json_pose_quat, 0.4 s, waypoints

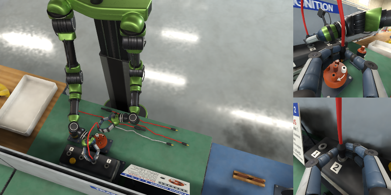R 663 126 181, 77 52 -37, 57 -82 1, 15, tips 0 -17 144, 12 15 146, -12 14 146. L 457 94 204, 76 -64 -10, -65 -76 -3, 9, tips 0 15 144, 12 -12 146, -12 -11 146. Base. Camera 1087 631 1852, -50 -16 -85, -31 95 0
{"right": {"position": [0.663, 0.126, 0.181], "rotation": [0.164, -0.791, -0.247, -0.536], "gripper": 0.015, "thumb": [0.000, -0.017, 0.144], "index": [0.012, 0.015, 0.146], "middle": [-0.012, 0.014, 0.146]}, "left": {"position": [0.457, 0.094, 0.204], "rotation": [0.220, 0.694, -0.265, 0.632], "gripper": 0.009, "thumb": [0.000, 0.015, 0.144], "index": [0.012, -0.012, 0.146], "middle": [-0.012, -0.011, 0.146]}, "base": [0.000, 0.000, 0.000]}

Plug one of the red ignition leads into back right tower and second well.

{"right": {"position": [0.663, 0.126, 0.158], "rotation": [0.162, -0.795, -0.247, -0.530], "gripper": 0.000, "thumb": [0.000, 0.008, 0.132], "index": [0.012, -0.005, 0.136], "middle": [-0.012, -0.006, 0.136]}, "left": {"position": [0.458, 0.094, 0.204], "gripper": 0.000, "thumb": [0.000, -0.002, 0.137], "index": [0.012, 0.004, 0.139], "middle": [-0.012, 0.004, 0.140]}}
